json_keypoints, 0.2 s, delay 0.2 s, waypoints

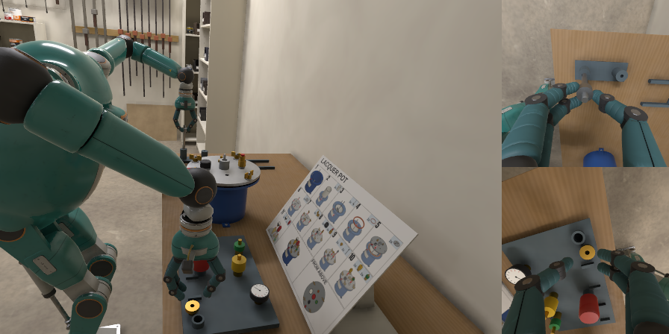R 358 -511 76, 1 0 -100, -97 23 -1, 35, tips 0 -27 145, 12 25 146, -12 26 147. L 401 419 164, 0 0 -100, 100 -1 0, 14, tips 0 17 145, 12 -17 147, -12 -11 146. Base. Camera 296 -1024 561, 27 89 -37, 96 -26 9
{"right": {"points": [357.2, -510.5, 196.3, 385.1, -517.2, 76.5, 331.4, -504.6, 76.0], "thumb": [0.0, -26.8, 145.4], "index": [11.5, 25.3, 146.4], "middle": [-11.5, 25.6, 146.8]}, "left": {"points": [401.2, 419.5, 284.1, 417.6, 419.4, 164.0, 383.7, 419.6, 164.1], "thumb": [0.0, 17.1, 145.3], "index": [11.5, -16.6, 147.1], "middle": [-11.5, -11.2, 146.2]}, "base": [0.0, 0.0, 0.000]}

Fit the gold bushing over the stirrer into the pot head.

{"right": {"points": [356.2, -507.8, 163.0, 383.5, -514.9, 43.2, 330.0, -502.0, 42.9], "thumb": [0.0, -26.8, 145.8], "index": [11.5, 25.2, 146.4], "middle": [-11.5, 24.6, 147.0]}, "left": {"points": [400.0, 419.2, 284.9, 411.3, 419.2, 164.9, 390.5, 419.5, 164.8], "thumb": [0.0, 7.9, 141.9], "index": [11.5, -6.7, 144.1], "middle": [-11.5, -7.1, 144.8]}, "base": [0.8, -0.3, 0.000]}
